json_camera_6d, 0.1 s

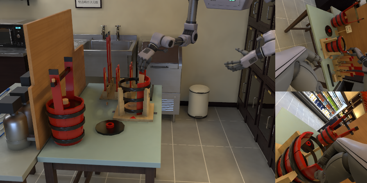R 34 -133 1834, -26 89 37, -55 18 -81, 3, tips 15 35 124, 21 53 126, 5 53 125, -12 43 56, -28 40 50. L 543 -199 1690, -59 -22 78, 56 -80 20, 96, tips 15 12 123, 26 -105 124, 5 -106 125, -16 -106 122, -40 -102 103. Base. Camera 795, 0 -93 -37
{"right": {"position": [0.034, -0.133, 1.834], "rotation": [0.791, 0.421, -0.445, -0.553, 0.179, -0.814], "gripper": 0.003, "thumb": [0.015, 0.035, 0.124], "index": [0.021, 0.053, 0.126], "middle": [0.005, 0.053, 0.125], "ring": [-0.012, 0.043, 0.056], "little": [-0.028, 0.040, 0.050]}, "left": {"position": [0.543, -0.199, 1.690], "rotation": [-0.580, -0.560, -0.591, 0.565, -0.800, 0.203], "gripper": 0.096, "thumb": [0.015, 0.012, 0.123], "index": [0.026, -0.105, 0.124], "middle": [0.005, -0.106, 0.125], "ring": [-0.016, -0.106, 0.122], "little": [-0.040, -0.102, 0.103]}, "base": [0.000, 0.000, 0.000]}

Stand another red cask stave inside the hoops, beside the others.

{"right": {"position": [0.034, -0.131, 1.835], "rotation": [0.793, 0.418, -0.444, -0.554, 0.189, -0.811], "gripper": 0.000, "thumb": [0.022, 0.073, 0.104], "index": [0.019, 0.030, 0.114], "middle": [0.005, 0.037, 0.116], "ring": [-0.012, 0.043, 0.056], "little": [-0.027, 0.040, 0.051]}, "left": {"position": [0.543, -0.199, 1.690], "rotation": [-0.580, -0.560, -0.591, 0.565, -0.800, 0.203], "gripper": 0.096, "thumb": [0.015, 0.012, 0.123], "index": [0.026, -0.105, 0.124], "middle": [0.005, -0.106, 0.125], "ring": [-0.016, -0.106, 0.122], "little": [-0.040, -0.102, 0.103]}, "base": [0.000, 0.000, 0.000]}
